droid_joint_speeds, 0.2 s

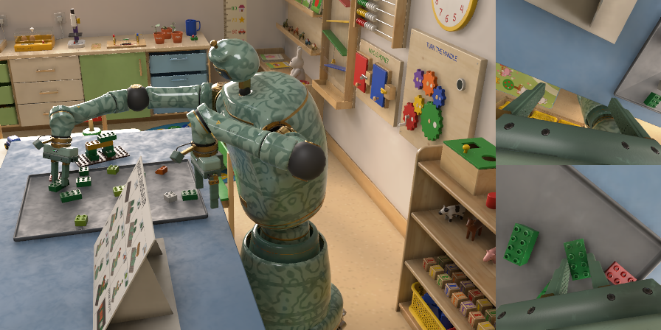R joints 110 27 -93 53 -109 89 -42, 734 -222 26, 19 17 -97, 66 -75 -1, 31. L joints 162 70 -118 131 158 -119 98, 393 300 163, 0 0 -100, 0 -100 0, 110. Torso joints 154. Base. Camera 819 1597 893, -35 -83 -43, -92 39 0

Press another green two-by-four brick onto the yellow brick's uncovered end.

[-0.01, 0.01, 0.00, 0.01, 0.00, 0.00, 0.00, 0.81, 0.00, 0.00, 0.00, 0.00, 0.00, 0.00, 0.00, 0.00, 0.000, 0.000, 0.000, 0.00]
